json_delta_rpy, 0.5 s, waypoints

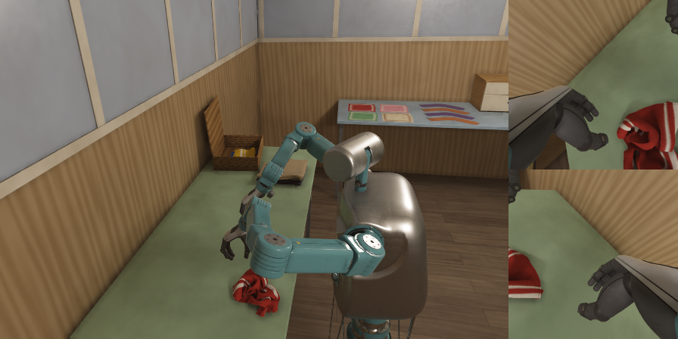R 487 -115 202, -14 0 -99, 99 -1 -14, 36, tips 15 21 124, 21 72 125, 4 72 125. L 488 126 202, -13 0 -99, -99 0 13, 36, tips 15 -21 125, 21 -73 125, 4 -73 125. Base. Camera 178 1149 1040, 21 -88 -43, -98 -22 -3

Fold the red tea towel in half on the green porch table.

{"right": {"position": {"x": -0.1, "y": -1.0, "z": -0.1}, "rotation": {"roll": 0.1, "pitch": 0.0, "yaw": 0.0}, "thumb": {"thumb_x": 0.0, "thumb_y": 0.1, "thumb_z": 0.0}, "index": {"index_x": 0.2, "index_y": 0.3, "index_z": 0.1}, "middle": {"middle_x": 0.0, "middle_y": -0.1, "middle_z": 0.0}}, "left": {"position": {"x": -0.1, "y": -0.9, "z": 0.1}, "rotation": {"roll": 0.1, "pitch": 0.0, "yaw": 0.0}, "thumb": {"thumb_x": -0.1, "thumb_y": -0.1, "thumb_z": 0.0}, "index": {"index_x": 0.1, "index_y": -0.4, "index_z": 0.1}, "middle": {"middle_x": 0.0, "middle_y": -0.1, "middle_z": 0.0}}, "base": {"forward": 1.3, "left": 66.1, "turn_left": 0.0}}
